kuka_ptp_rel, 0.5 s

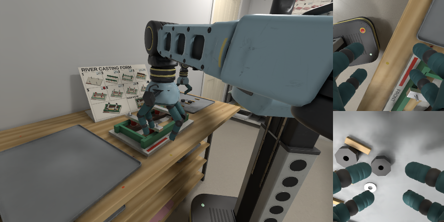R joints 59 104 -74 116 90 -74 19, 334 -472 64, 0 0 -100, 100 -9 0, 32, tips 19 -24 109, 19 24 109, -19 24 109, -19 -24 109. L joints 97 67 -88 123 -83 95 44, 393 237 171, 0 0 -100, 98 -22 0, 56, tips 19 36 131, 19 -36 131, -19 -36 131, -19 36 131. Torso joints 704. Base. Camera 351 587 376, 8 -92 -39, -99 -10 4

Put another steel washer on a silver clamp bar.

R: PTP_REL {A1 -0.85, A2 4.75, A3 -4.72, A4 -7.24, A5 4.37, A6 5.09, A7 -14.32}
R: GRIP(31.5)
L: PTP_REL {A1 -0.03, A2 -0.03, A3 -0.02, A4 -0.10, A5 -0.02, A6 -0.02, A7 -0.07}
L: GRIP(56.2)
